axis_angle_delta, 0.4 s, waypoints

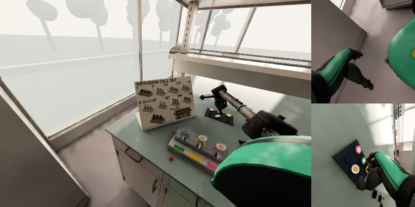R 370 -788 898, -47 -15 -87, 55 -82 -16, 25, tips 17 19 106, 16 75 107, 6 43 75, -10 40 66, -22 39 60. L 131 312 419, -13 16 -98, -99 7 14, 96, tips 15 12 123, 21 -106 124, 4 -106 125, -13 -107 122, -28 -104 102. Base. Head -32 28. Camera 121 -48 1344, 70 -47 -54, -53 -85 5

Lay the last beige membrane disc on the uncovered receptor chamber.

right position: 0.0 0.0 -3.4; rotation: -0.89 -0.39 0.23 0.2; thumb: 0.0 0.0 0.0; middle: 0.0 0.0 0.0; ring: 0.0 0.0 -0.1; little: 0.0 0.0 0.0
left position: 0.0 0.0 0.0
base: 0.0 0.0 0.0
